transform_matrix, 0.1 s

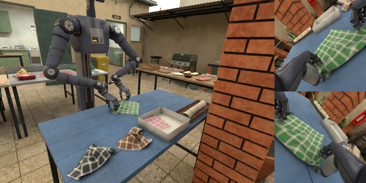R 349 -48 35, 7 2 -100, 89 46 7, 36, tips 15 21 125, 21 72 126, 4 72 125, -12 72 122, -28 75 110. L 274 161 34, 6 3 -100, -98 -20 -7, 36, tips 15 -22 124, 21 -72 125, 4 -72 125, -13 -72 122, -28 -74 109. Base. Camera 1105 -740 529, -57 75 -32, 79 62 4
right matrix: -0.459 0.886 0.068 0.349 0.888 0.459 0.021 -0.048 -0.013 0.070 -0.997 0.035; gripper: 0.036; thumb: 0.015 0.021 0.125; index: 0.021 0.072 0.126; middle: 0.004 0.072 0.125; ring: -0.012 0.072 0.122; little: -0.028 0.075 0.110
left matrix: 0.203 -0.977 0.062 0.274 -0.979 -0.201 0.030 0.161 -0.017 -0.067 -0.998 0.034; gripper: 0.036; thumb: 0.015 -0.022 0.124; index: 0.021 -0.072 0.125; middle: 0.004 -0.072 0.125; ring: -0.013 -0.072 0.122; little: -0.028 -0.074 0.109
base: 0.000 0.000 0.000

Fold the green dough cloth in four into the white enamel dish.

right matrix: -0.459 0.886 0.068 0.350 0.888 0.459 0.021 -0.048 -0.013 0.070 -0.997 0.039; gripper: 0.032; thumb: 0.015 0.025 0.125; index: 0.021 0.070 0.126; middle: 0.004 0.071 0.125; ring: -0.013 0.066 0.122; little: -0.028 0.068 0.110
left matrix: 0.203 -0.977 0.062 0.274 -0.979 -0.201 0.030 0.161 -0.017 -0.067 -0.998 0.037; gripper: 0.034; thumb: 0.015 -0.024 0.124; ring: -0.013 -0.070 0.122; little: -0.028 -0.072 0.109
